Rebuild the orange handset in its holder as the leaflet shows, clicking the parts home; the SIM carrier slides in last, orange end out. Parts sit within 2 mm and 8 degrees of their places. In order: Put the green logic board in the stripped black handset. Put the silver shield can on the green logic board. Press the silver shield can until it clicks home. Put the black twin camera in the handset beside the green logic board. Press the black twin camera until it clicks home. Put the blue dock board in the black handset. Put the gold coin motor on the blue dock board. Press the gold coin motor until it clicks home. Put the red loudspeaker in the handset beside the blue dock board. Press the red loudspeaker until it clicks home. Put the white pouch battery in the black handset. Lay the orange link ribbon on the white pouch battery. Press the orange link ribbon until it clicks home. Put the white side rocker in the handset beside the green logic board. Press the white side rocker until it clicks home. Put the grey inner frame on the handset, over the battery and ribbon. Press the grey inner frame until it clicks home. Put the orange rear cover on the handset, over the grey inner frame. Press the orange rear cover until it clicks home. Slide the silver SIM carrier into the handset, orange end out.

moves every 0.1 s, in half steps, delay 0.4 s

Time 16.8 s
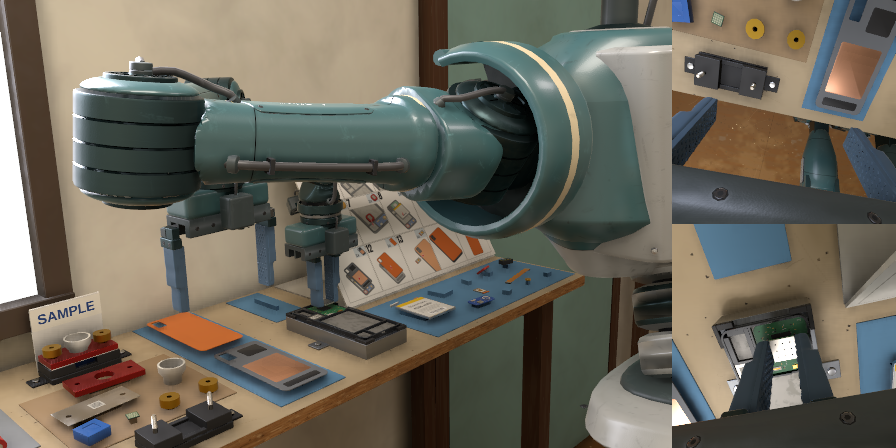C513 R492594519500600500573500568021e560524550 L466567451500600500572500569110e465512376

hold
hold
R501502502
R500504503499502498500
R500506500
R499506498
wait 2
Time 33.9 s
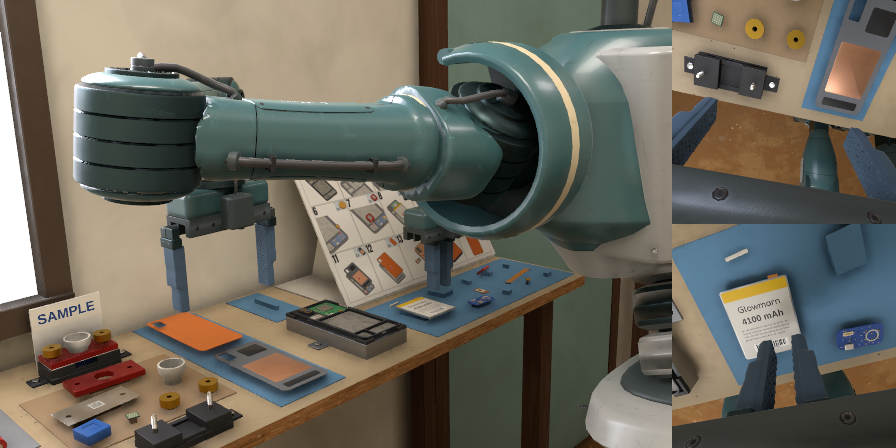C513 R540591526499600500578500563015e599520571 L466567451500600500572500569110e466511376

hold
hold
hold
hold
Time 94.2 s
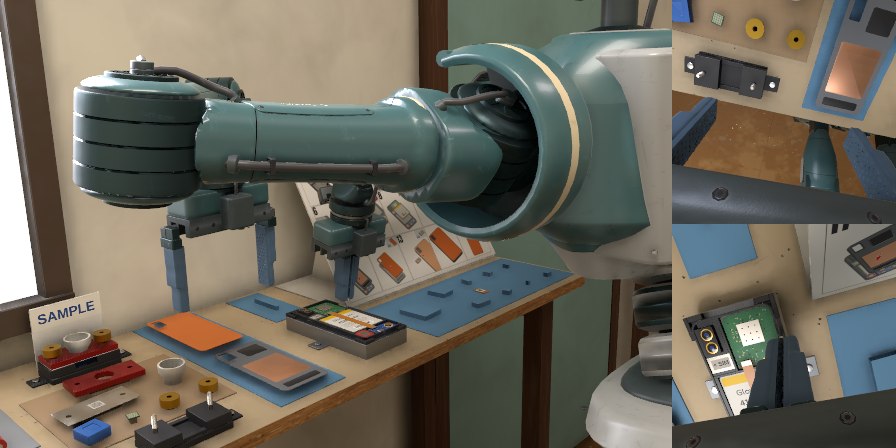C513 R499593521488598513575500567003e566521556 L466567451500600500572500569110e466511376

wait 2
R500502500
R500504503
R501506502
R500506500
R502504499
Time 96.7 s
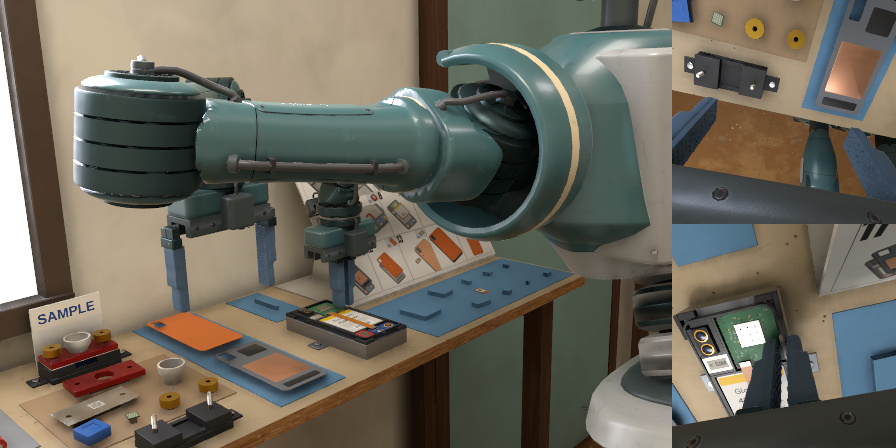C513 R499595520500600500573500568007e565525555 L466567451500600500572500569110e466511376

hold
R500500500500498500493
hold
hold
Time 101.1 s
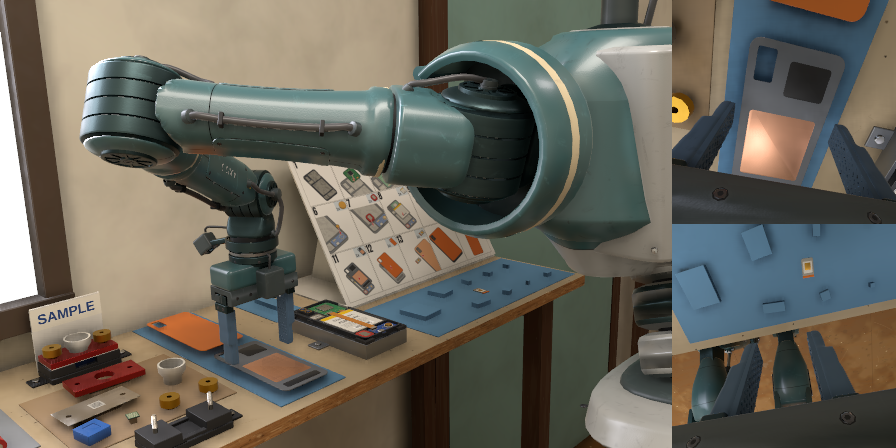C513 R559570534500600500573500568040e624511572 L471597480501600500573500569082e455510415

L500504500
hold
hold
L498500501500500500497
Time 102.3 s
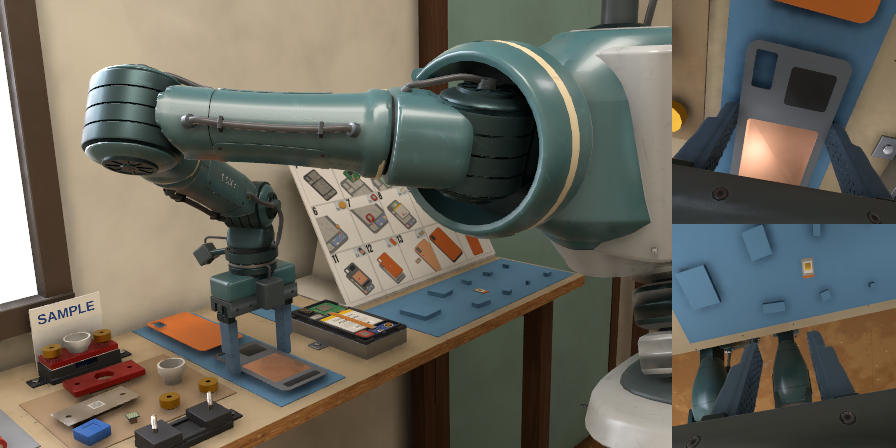C513 R559570534500600500573500568040e624511572 L470601480501600500573500568076e454512416

L500500500500500500508
hold
hold
hold
hold
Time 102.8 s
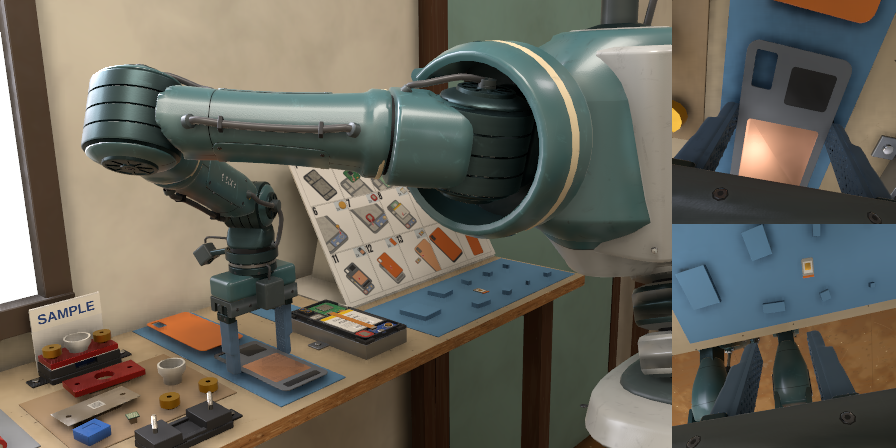C513 R559570534500600500573500568040e624511572 L470601480501600500573500568075e454512416

L508480507
L517462519
L537454542
L556460560
L567474572e513484586
L571490577e521490600
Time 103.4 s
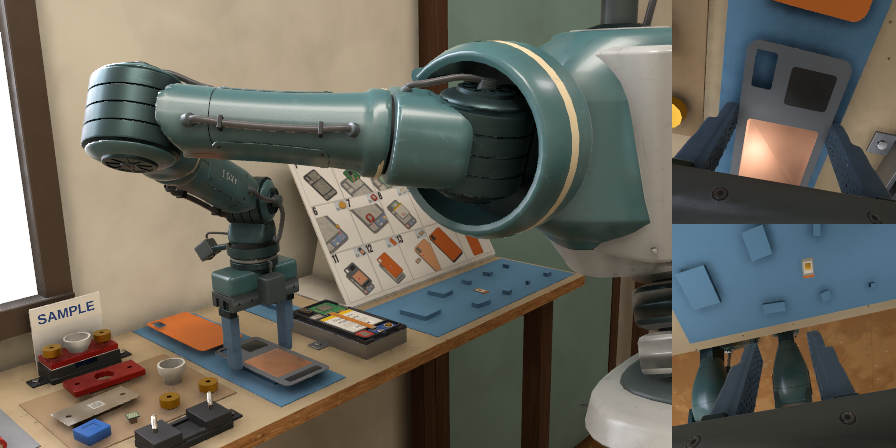C513 R559570534500600500573500568040e624511572 L471598481501600500573500569075e454511416

L569502578e524496595
L566508570
L547512549
L529514531
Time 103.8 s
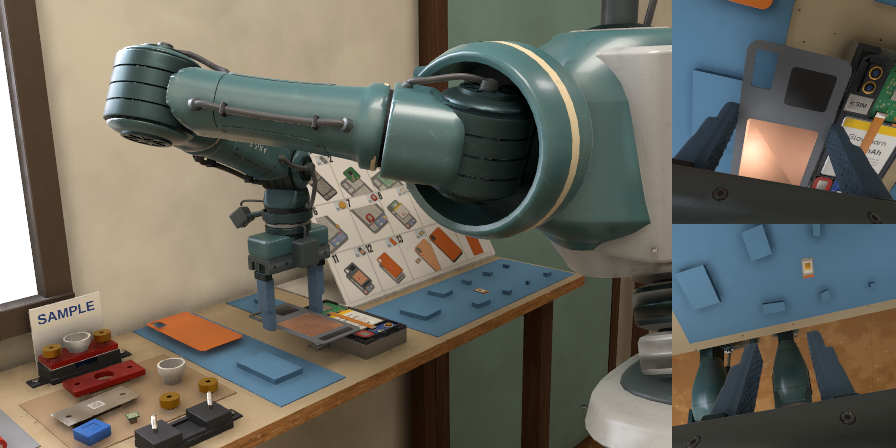C513 R559570534500600500573500568040e624511572 L484591495500600499573500568075e456507429

L511510514
L502504503
hold
hold
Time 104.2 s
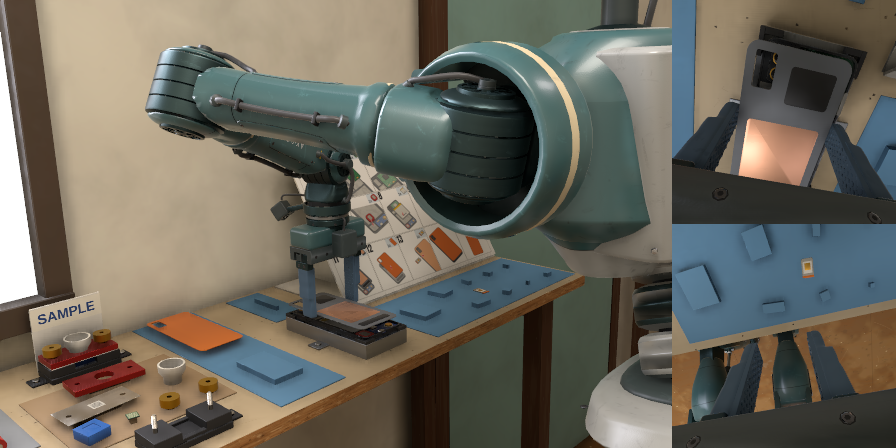C513 R559570534500600500573500568040e624511572 L496593508500600499573500569075e462508447

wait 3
L498502501
L498506501
L498508501
L498508501
L500506500
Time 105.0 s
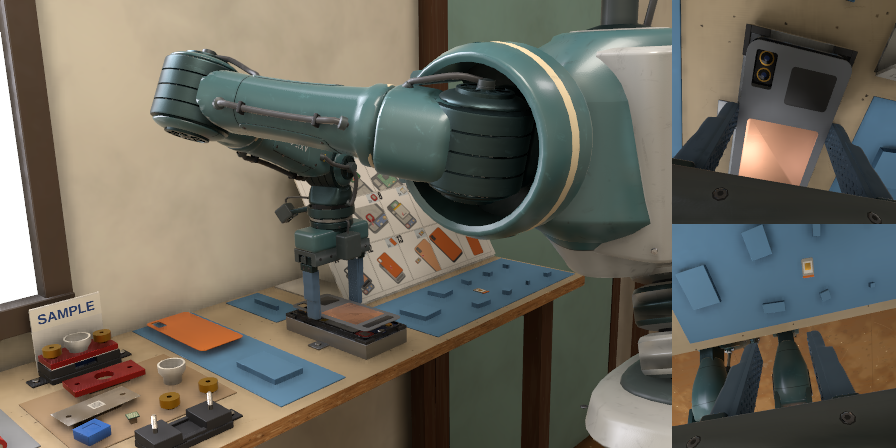C513 R559570534500600500573500568040e624511572 L496594509501600500573500568075e462509450

hold
hold
hold
hold
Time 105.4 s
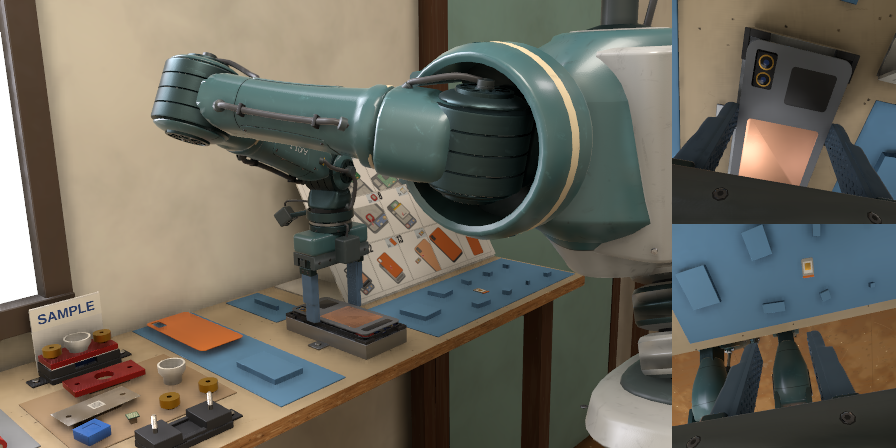C513 R559570534500600500573500568040e624511572 L496595509500600500573500568075e462510450

hold
hold
L500500500500500500510
L500500500500500500504
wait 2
L500496500
L500490500
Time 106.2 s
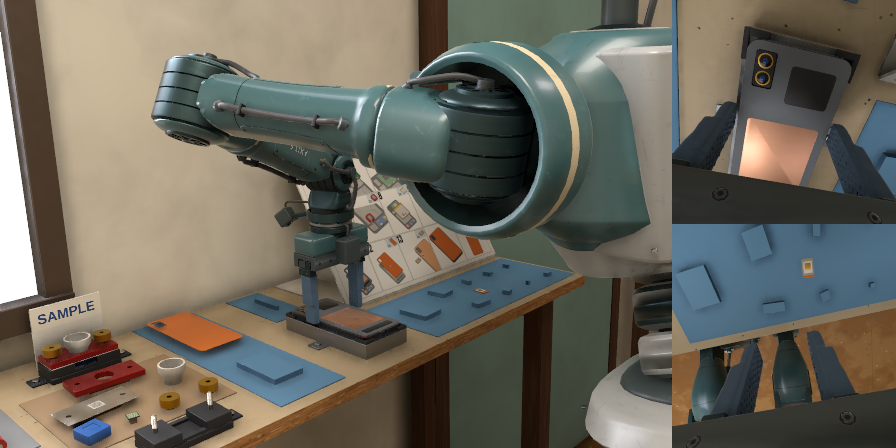C513 R559570534500600500573500568040e624511572 L496595509500600500573500568083e462510450

L505488496
L510494490
L514498485
L515500484500498500500
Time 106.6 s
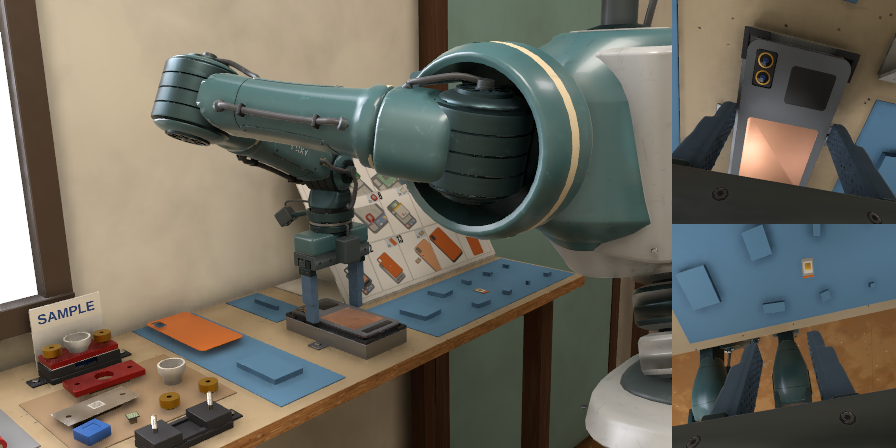C513 R559570534500600500573500568040e624511572 L496595509500600500573500568079e462510450

L512500486
hold
hold
hold
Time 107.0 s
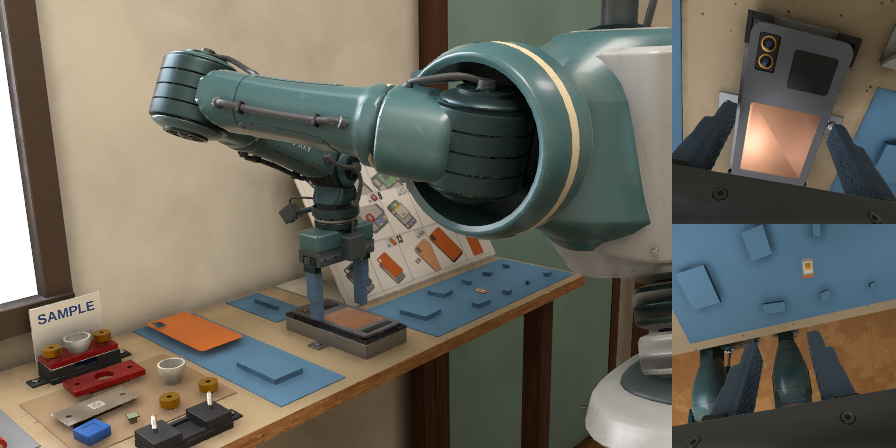C513 R559570534500600500573500568040e624511572 L499594507500600500573500569079e462509449

L500500500500500500477
hold
hold
hold
hold
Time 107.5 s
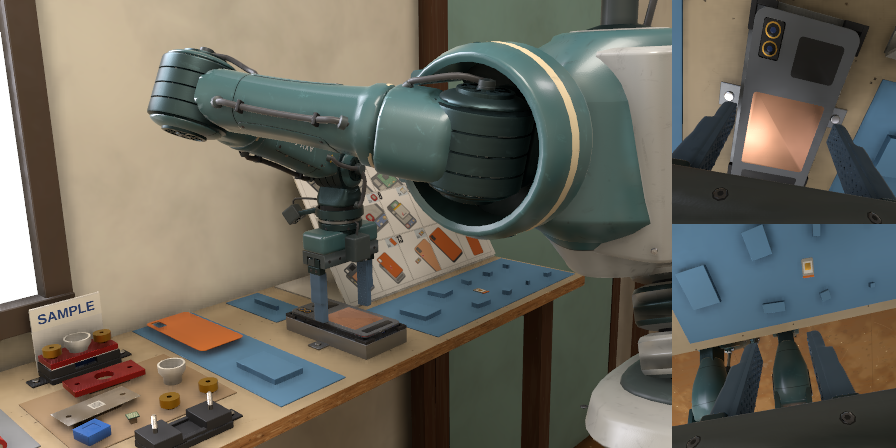C513 R559570534500600500573500568040e624511572 L500594506500600500572500569079e462508448

hold
L500504500
L500508500
L500512500
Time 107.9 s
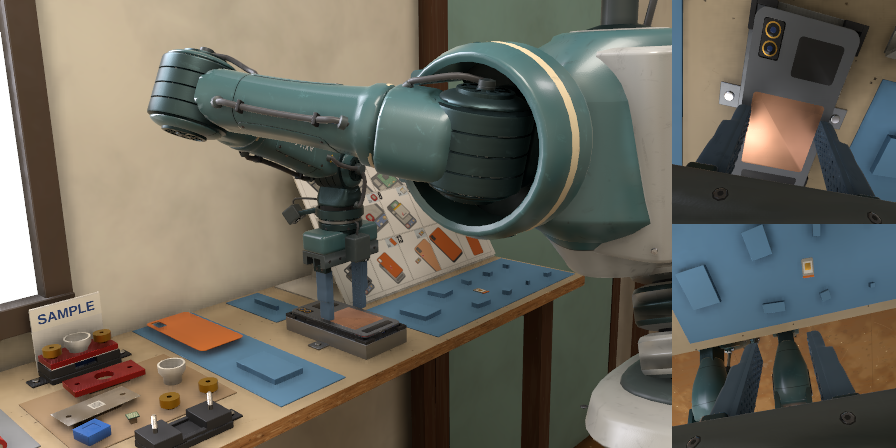C513 R559570534500600500573500568040e624511572 L500594506500600500572500569056e462508448

L500514500
L500518500
L500524500
L500530500
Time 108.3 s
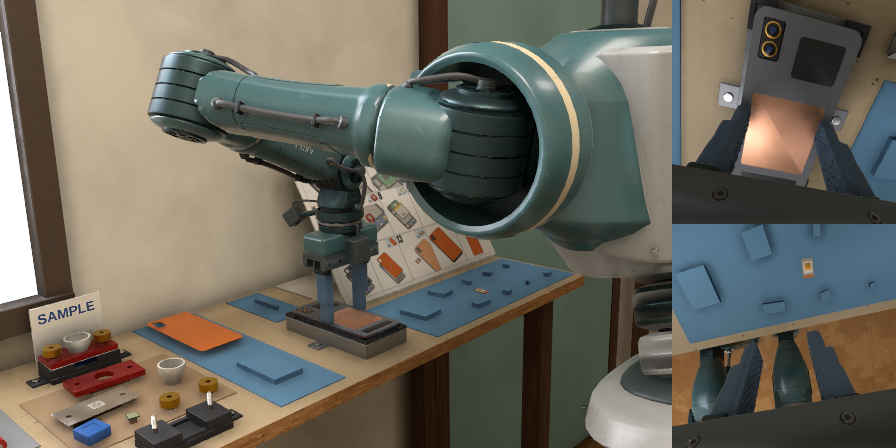C513 R559570534500600500573500568040e624511572 L500595506500600500572500569056e462509449

L500534500
L500534500
hold
hold
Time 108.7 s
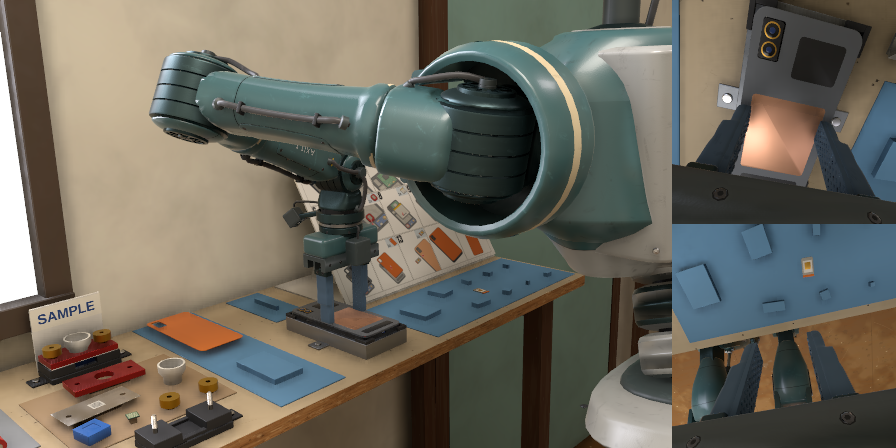C513 R559569534500600500573500568040e624511572 L500595506500600500572500569056e462509449

L493512500
L480492503
L443480508e492486476
L414474513502500499526
L401482512
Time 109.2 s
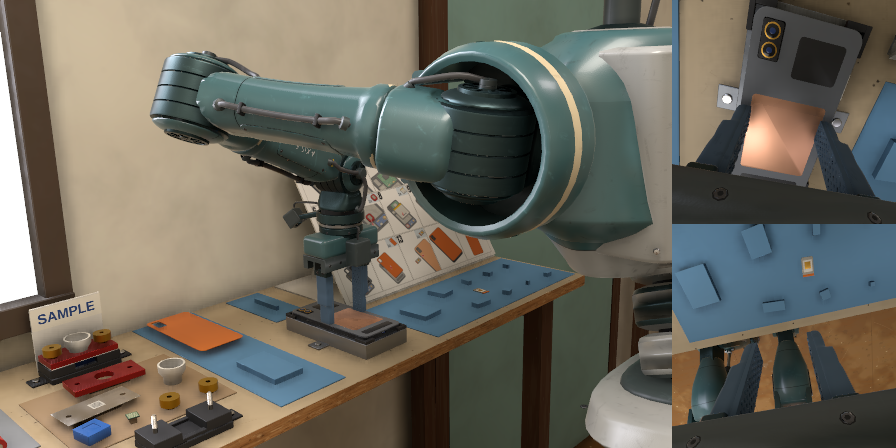C513 R559570534500600500573500568040e624511572 L500595506500600500572500569056e462510449

L394494515
L391500518
L394500515
L394500515
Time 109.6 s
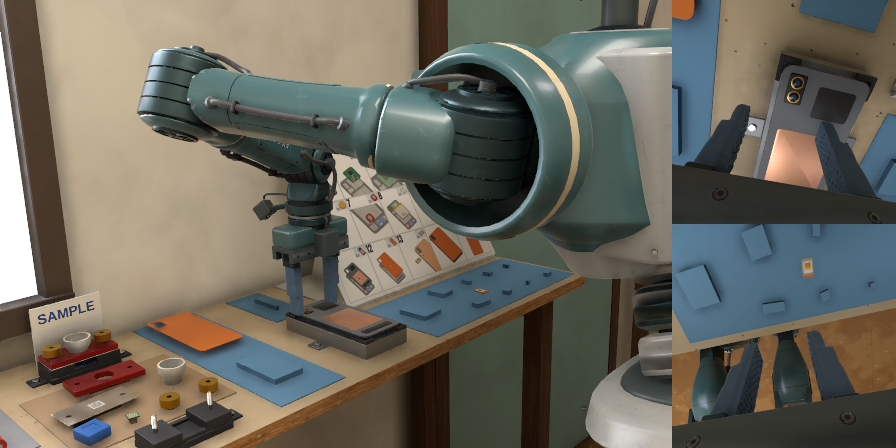C513 R559569534500600500573500568040e624511572 L486591508501600500572499569062e460508444

L395506514500502503500
L400516513
L411526512
L437530510
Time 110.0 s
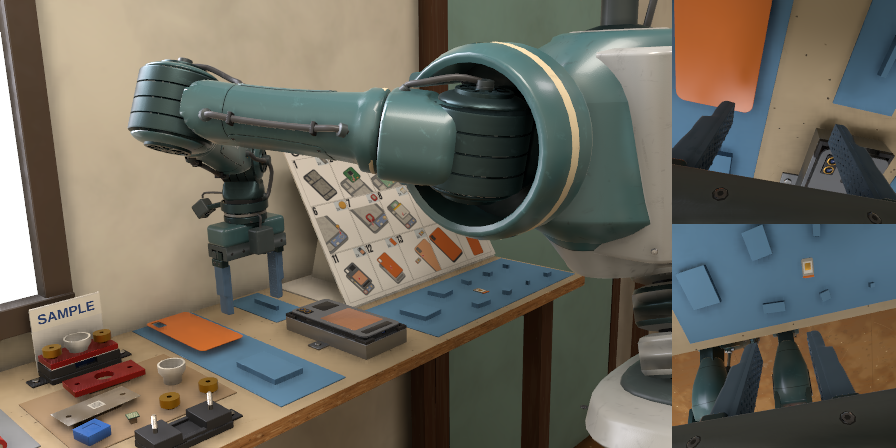C513 R559569534500600500573500568040e624511572 L462591511501600500572499569082e458511440

L465526507
L484516505
hold
hold
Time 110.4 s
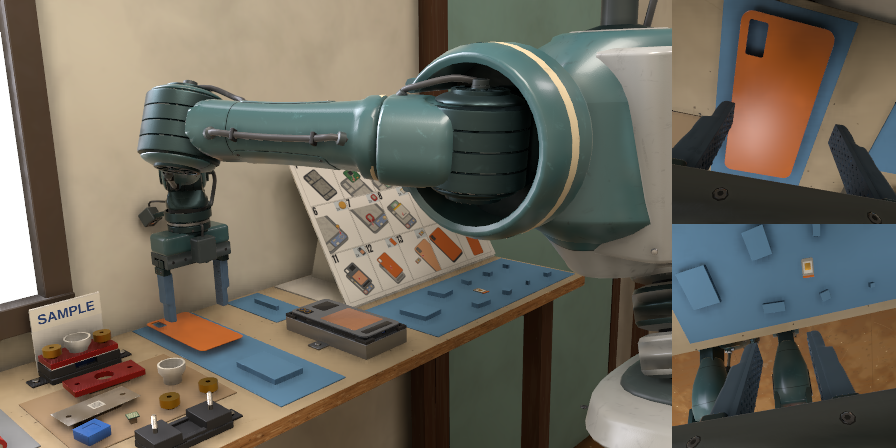C513 R559570534500600500573500568040e624511572 L442595513501600499573500569082e459517444

hold
hold
hold
hold
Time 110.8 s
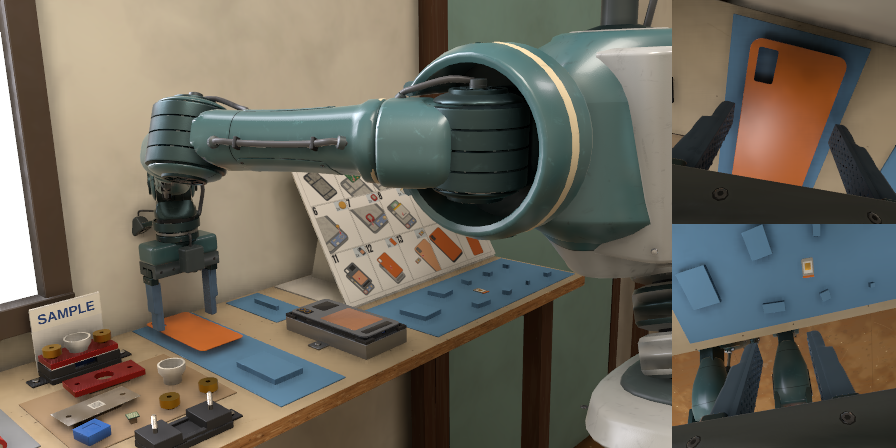C513 R559570534500600500573500568040e624511572 L438598514500600500573500568082e460520446

L500506500
L497512500
L497514500
L500512500
L501508502
L500506500
hold
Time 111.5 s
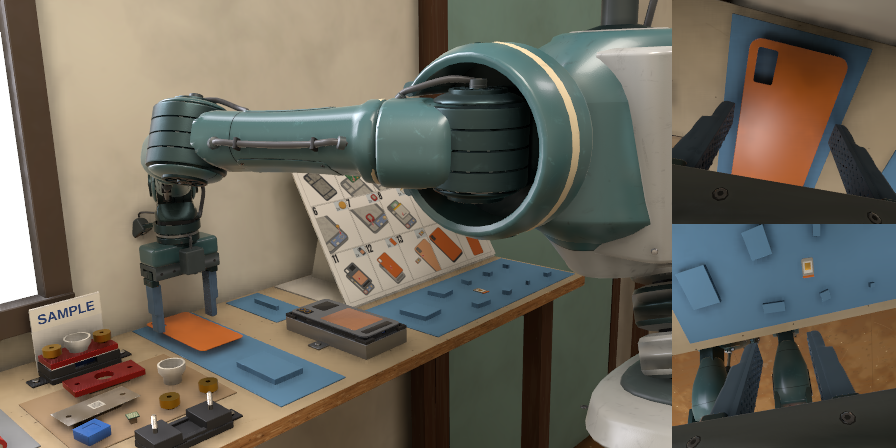C513 R559570534500600500573500568040e624511572 L438599514500600500573500569082e460521446

hold
L500500500500500500497
L500500500500500500496
hold
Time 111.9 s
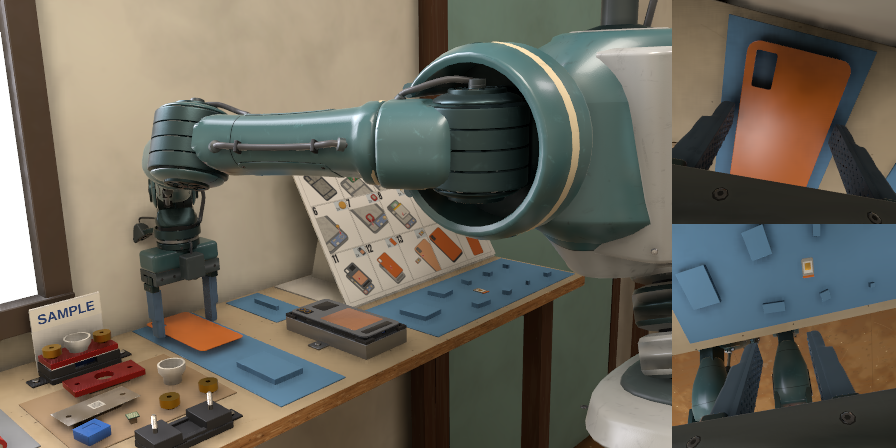C513 R559570534500600500573500568040e624511572 L438601514500600500573500568082e460522447

L500500500500500500497
hold
L500500500500500500497
hold
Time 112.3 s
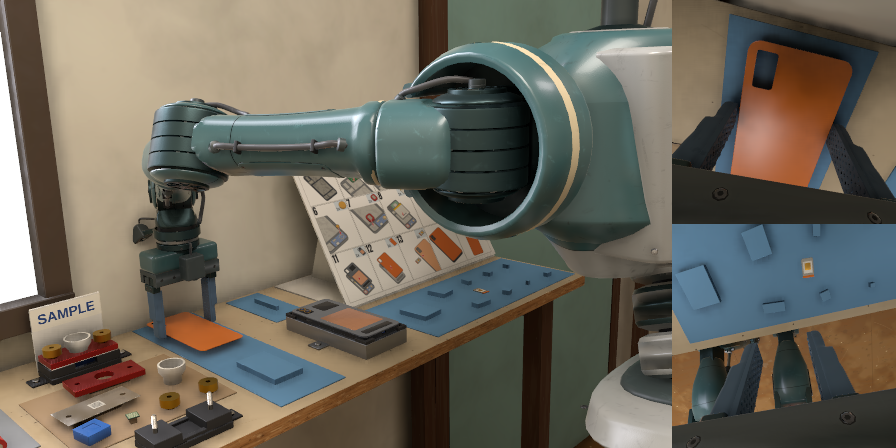C513 R559570534500600500573500568040e624511572 L438601514500600500573500569078e460522447

hold
L500500500500500500496
L500500500500500500508
hold
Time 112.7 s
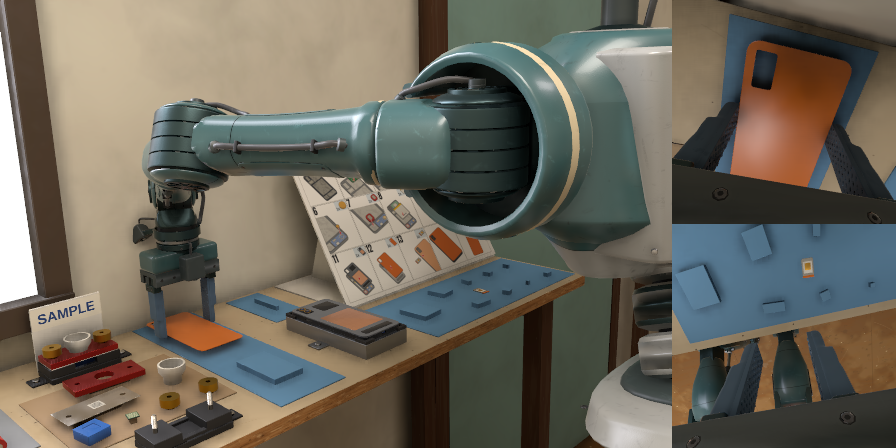C513 R559570534500600500573500568040e624511572 L438601514500600500573500568075e460522447

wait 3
Re500498500 L509482498e498480497
L523464497
L549456495
L575460493
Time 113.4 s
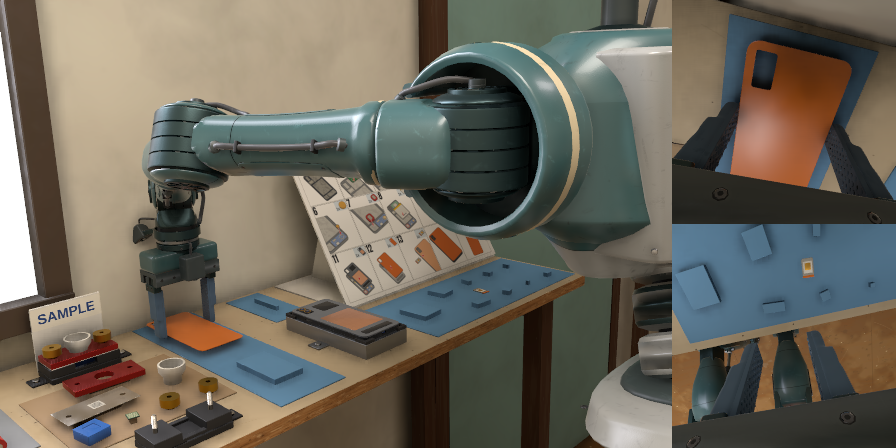C513 R559570534500600500573500568040e624511572 L438601514500600500573500568075e460522447

L592472493
L600486492
L598496491
L601500491
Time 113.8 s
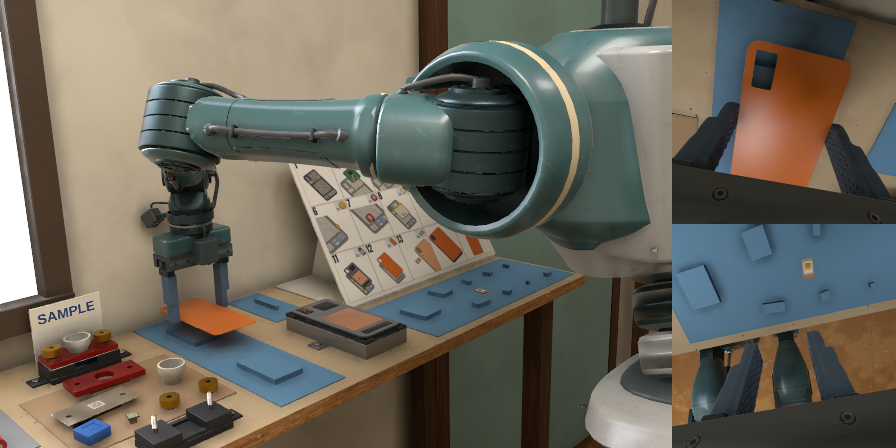C513 R559570534500600500573500568040e624511572 L446594513500600500573500568075e459516444

L604502491e507484512
L602502493e510484520
L595506493e512490526
L587512492
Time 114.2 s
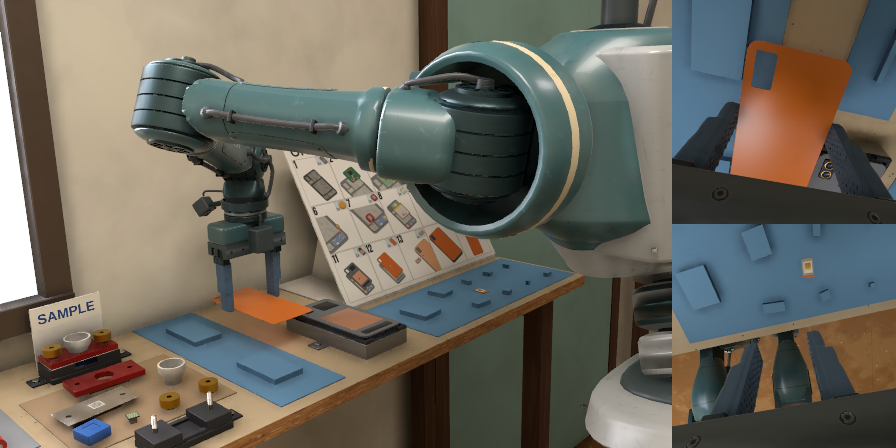C513 R559570534500600500573500568040e624511572 L467591512500600500573500569075e459511442

L561514494
L538516497
L517512499
hold
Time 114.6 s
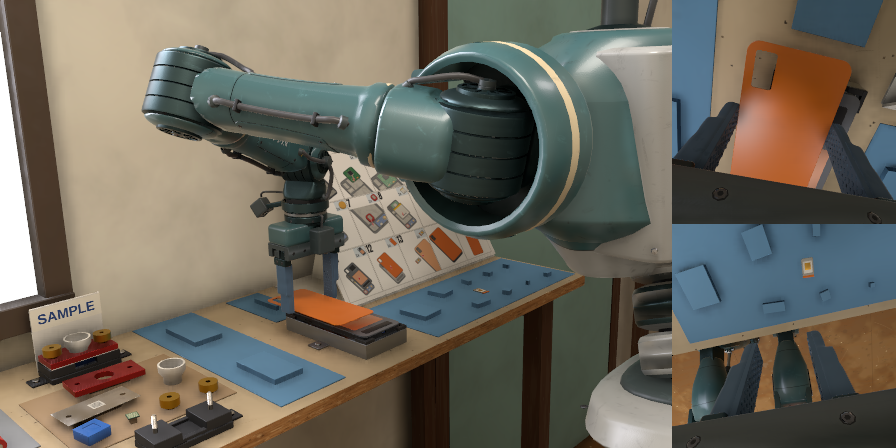C513 R559570534500600500573500568040e624511572 L489592510500600500573500569075e461508446

hold
hold
hold
hold
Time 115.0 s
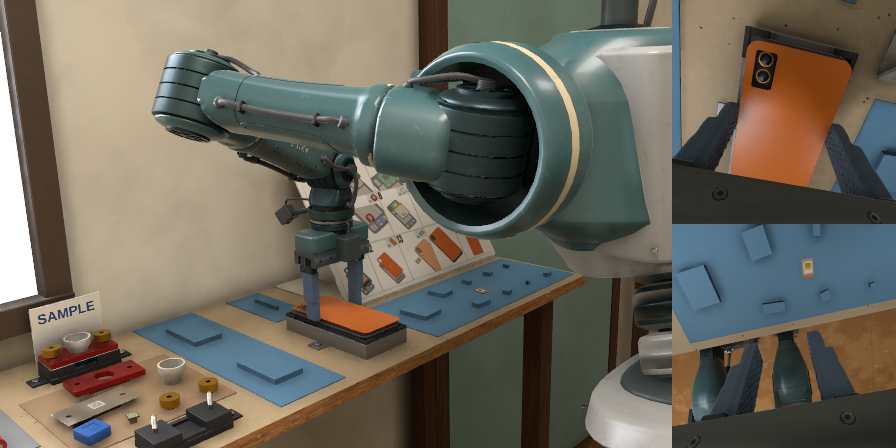C513 R559570534500600500573500568040e624511572 L496595509500600500573500569075e463509450

hold
L500502500
L498504501
hold
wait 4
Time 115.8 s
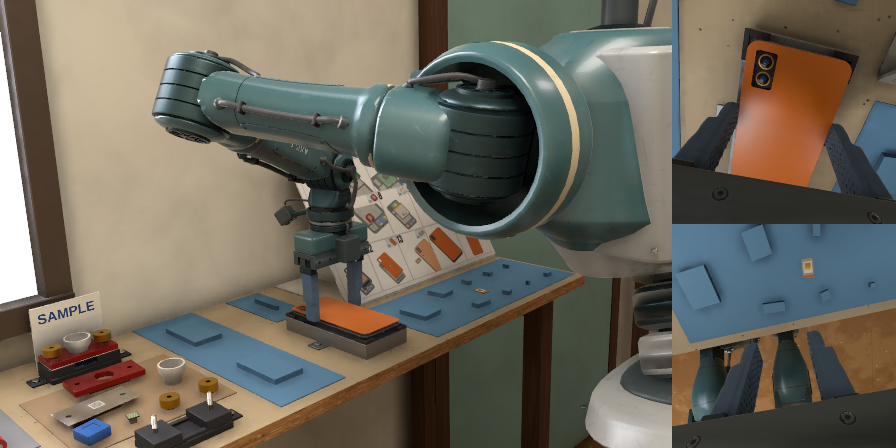C513 R559570534500600500573500568040e624511572 L496595510500600500573500569075e463509450

hold
hold
L500500500500500500510
L500500500500500500504
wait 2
L500496500
L500490500
L504488495
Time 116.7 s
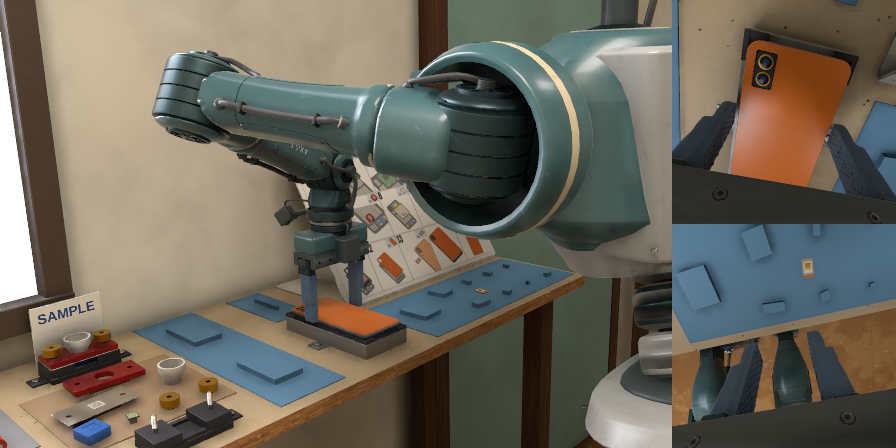C513 R559570534500600500573500568040e624511572 L496595510500600500573500569079e463509450

L510494487
L515498484
L517500482
L513500488
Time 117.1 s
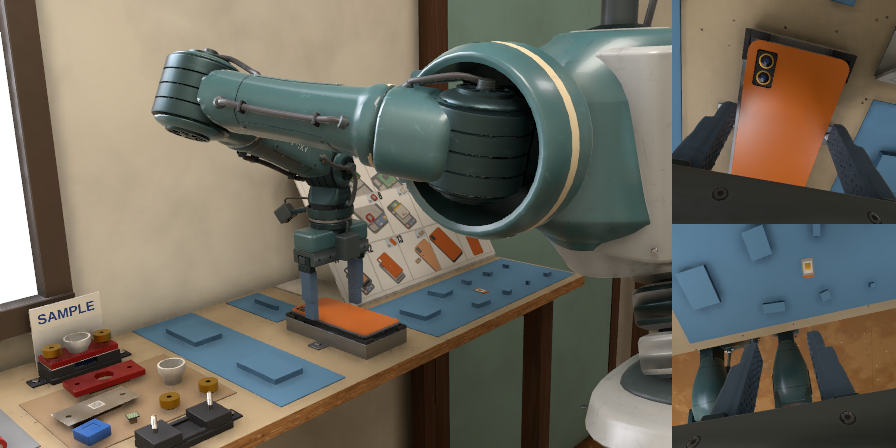C513 R559570534500600500573500568040e624511572 L496594510500600500573500569079e463509450

L505502494
hold
L500500500
L500500500500498500477
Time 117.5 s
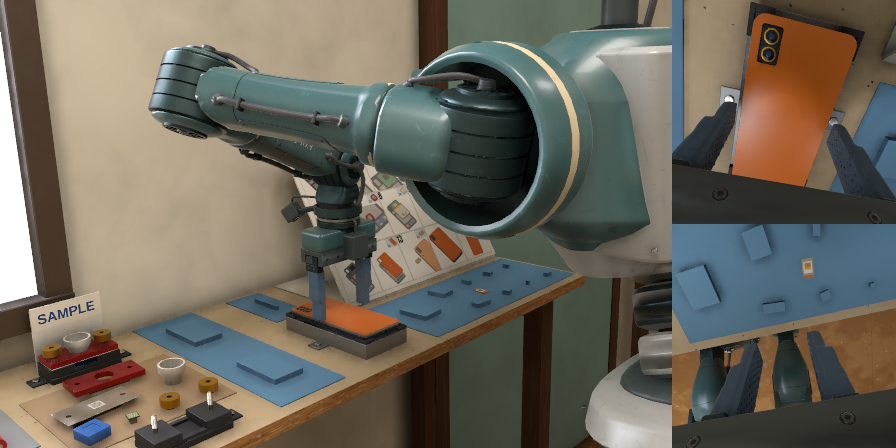C513 R559570534500600500573500568040e624511572 L499593506500600500573500568079e462508449

hold
hold
hold
hold
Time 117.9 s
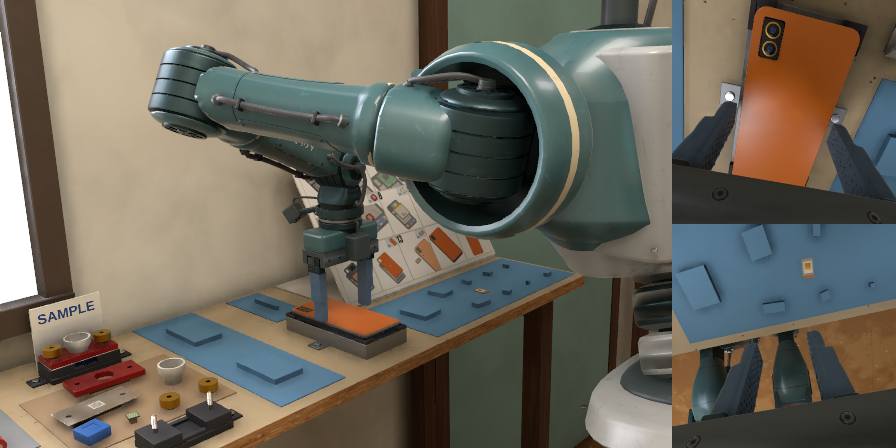C513 R559570534500600500573500568040e624511572 L500593506500600500573500569079e462508449

hold
L500502500
L500508500
L500512500
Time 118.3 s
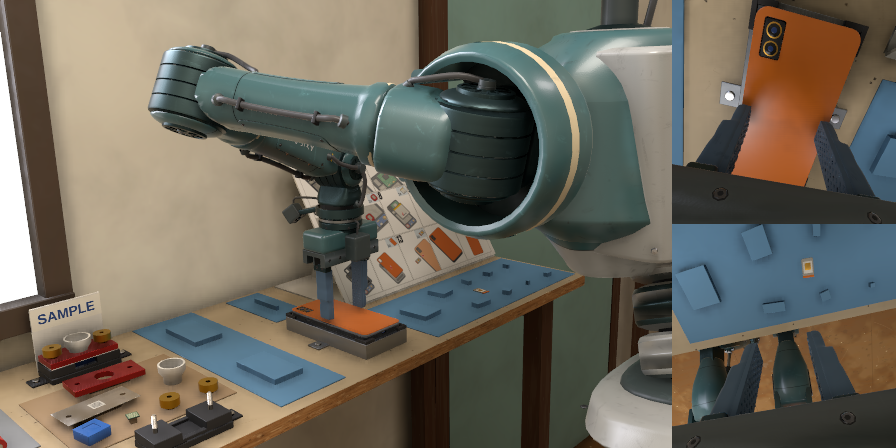C513 R559570534500600500573500568040e624511572 L500593506500600500572500569056e462508449

L500514500
L500518500
L500524500
L500528500
L500530500
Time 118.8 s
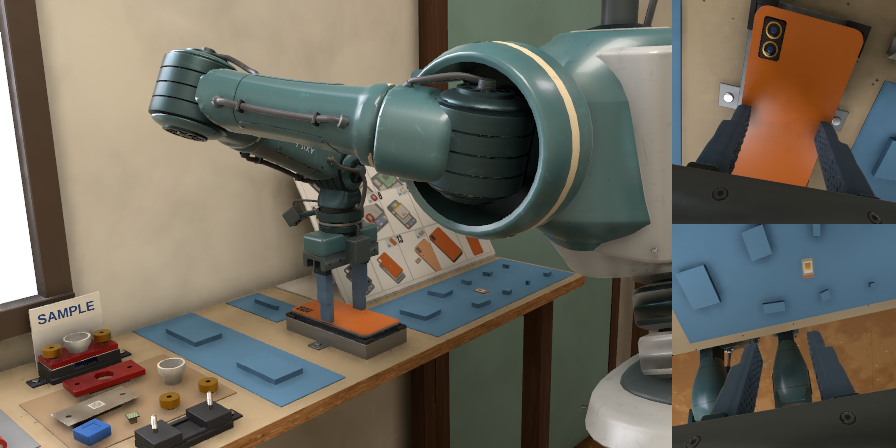C513 R559569534500600500573500568040e624511572 L500594506500600500572500569056e462508449

L500532500
hold
hold
R500522513500502500482 L496514495
R503546523 L492494486
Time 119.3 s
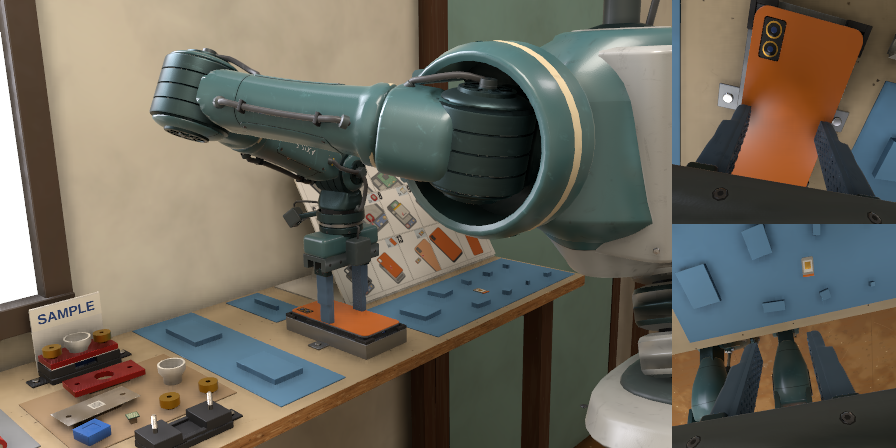C513 R559569534500600500573500568040e624511572 L500595506500600500572500569056e462509449

R507568532499506498500 L474480459e483476451
R509580536500508500500 L459468436e476472423
R511586537501508502500 L452462423e476476405
R508584537501506502500 L451462422500502500500e480478395
R506568528500504500500 L450460420
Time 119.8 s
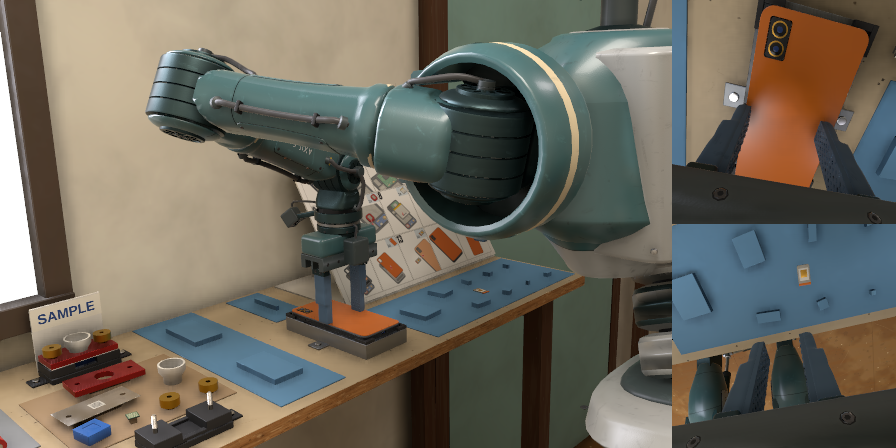C513 R559576538500600500574500567023e625514572 L498594504500600499572500569056e462509448

R504544515500502500500 L451460422
R502522506 L450458420
L451460422
L450458420
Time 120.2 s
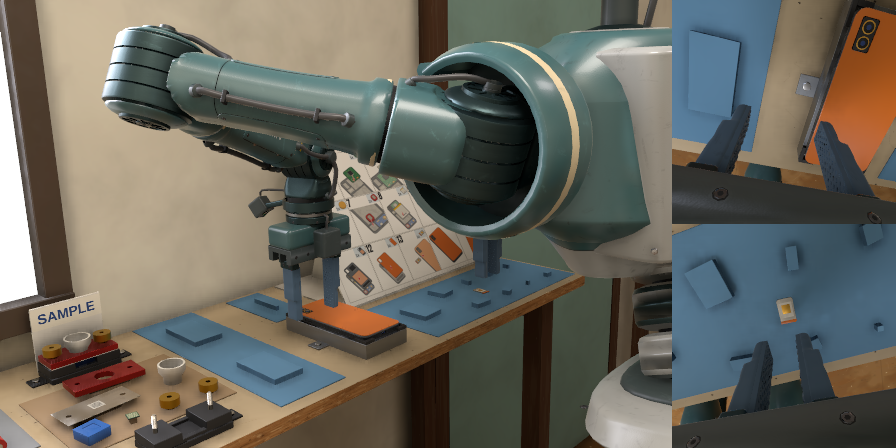C513 R561595545500600500577500563022e630521571 L488586487500600500573500569056e457503428

R500500500 L450458420e526516392
L452460426498500501500
L456466433
L467474450
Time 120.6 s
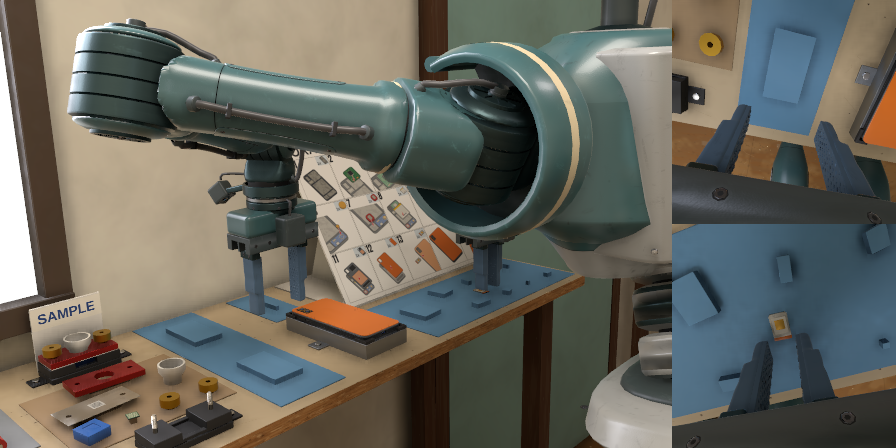C513 R562599547500600500578500563022e630524571 L477577470500600501573499569056e457503403

L477482467
L487490482
hold
hold
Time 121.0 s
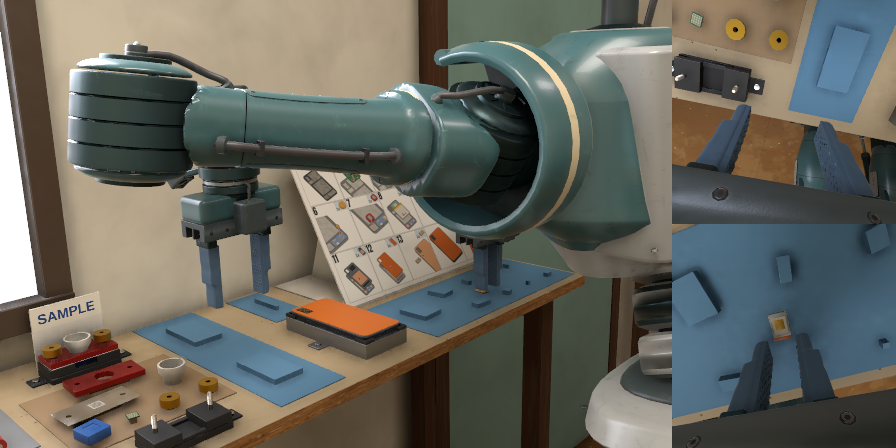C513 R562599547500600500578500563022e630524571 L468569454500600501573499568056e463509381

hold
hold
hold
hold
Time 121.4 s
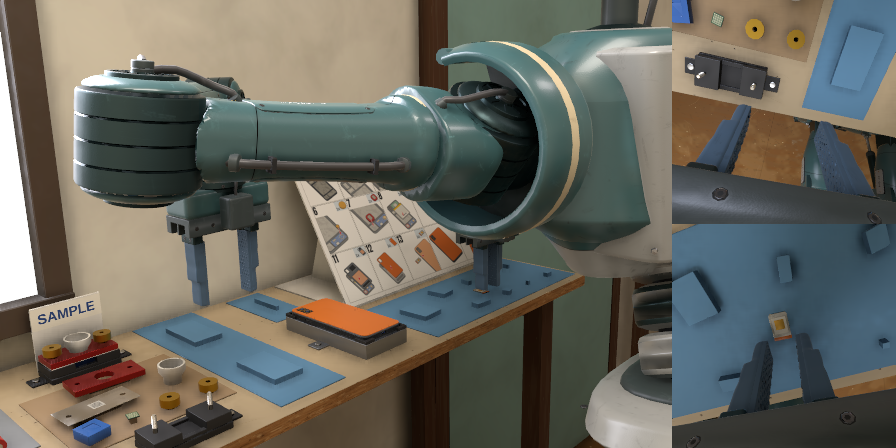C513 R562599547500600500578500563022e630524571 L466567451500600500573500568056e466511376

R500506500
R500512500
R501516502
R500516500
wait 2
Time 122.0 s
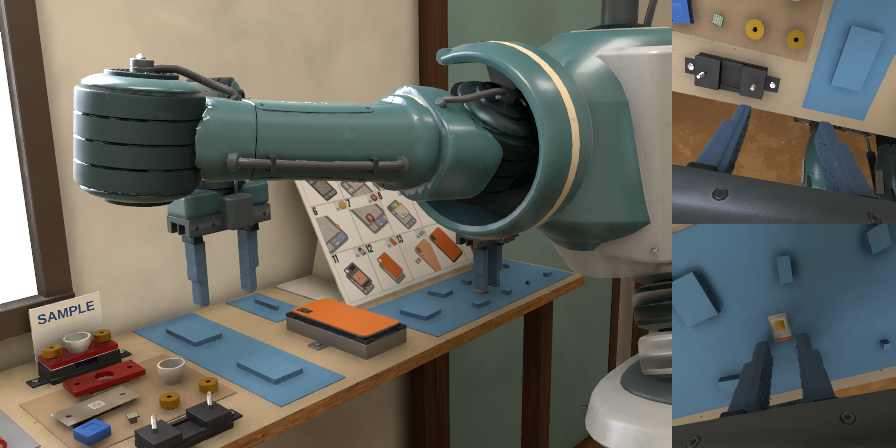C513 R562600547500600500578500563022e630524571 L466567451500600500573500568056e466511376

R500504500500500500497
hold
hold
R500504500500500500497
hold
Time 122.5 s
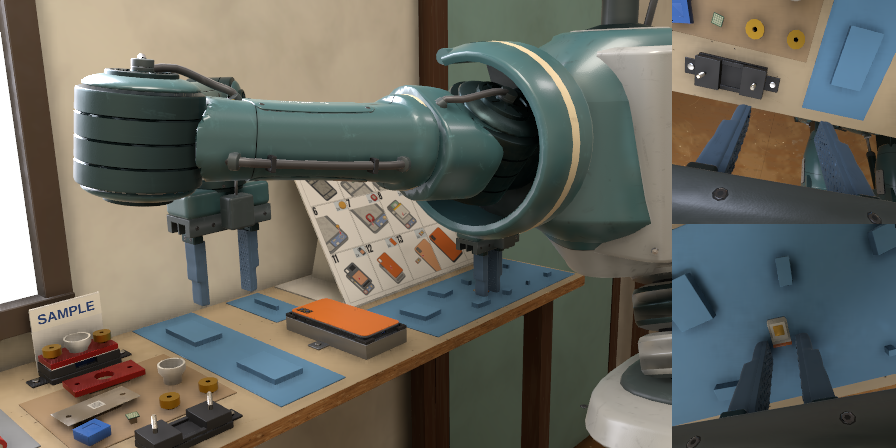C513 R562602547500600500578500563022e630525571 L466567451500600500573500568056e466511376

R500504500500500500497
hold
hold
hold
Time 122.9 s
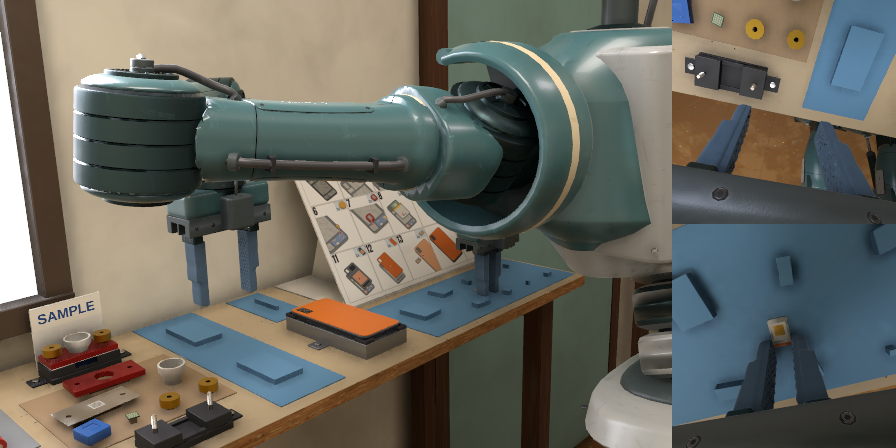C513 R562602547500600500578500563016e630525571 L466567451500600500573500568056e466511376

hold
R496482498500502500500
R487460492500506500500
R460448477500522500500e456476508
R436454466500538500500
R419468456500546500500
R411484449500548500500
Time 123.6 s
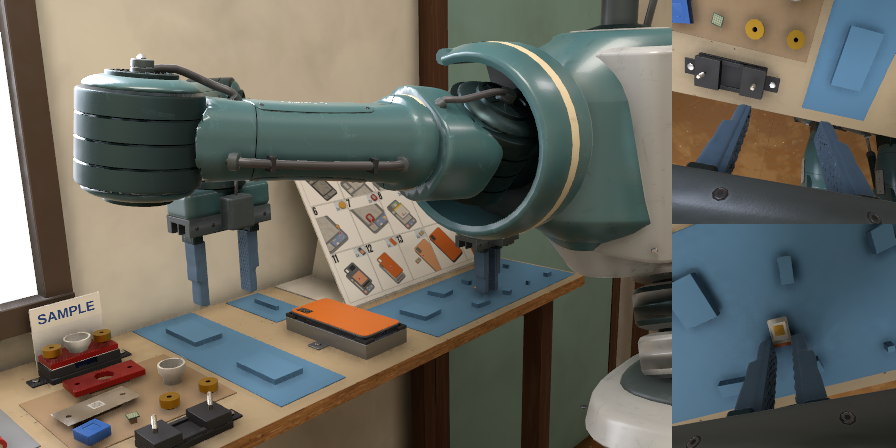C513 R561599547500600500579500562015e630525571 L466567451500600500573500568056e466511376

R409496449500548500500
R407500447500548500500
R407500447500548500500
R409500449498548501500
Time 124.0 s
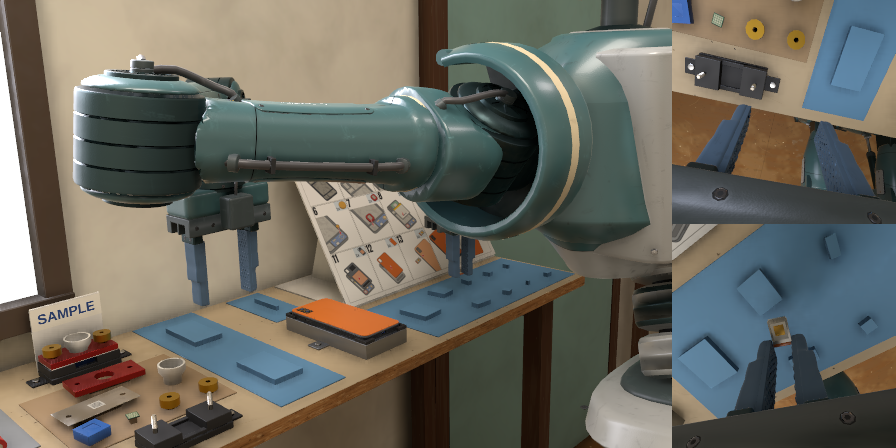C513 R546590538500600501593500537015e615521573 L466567451500600500573500568056e466511376

R409500449500548503500e408502462
R409500449501548502500
R409500449501548502500
R407500447498548501500
